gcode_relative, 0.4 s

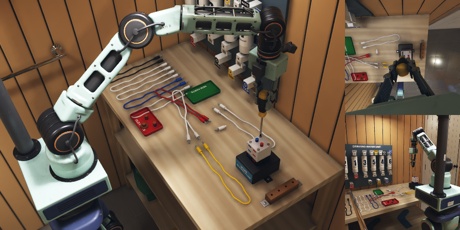R 617 -181 1155, 0 1 -100, 22 -97 -1, 28. Base. Camera -26 -881 2037, 30 65 -70, 86 -50 -9

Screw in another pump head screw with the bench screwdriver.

G91 G1 X-0.9 Y0.4 Z11.5 A-0.3 B-0.1 C23.6 S0.0
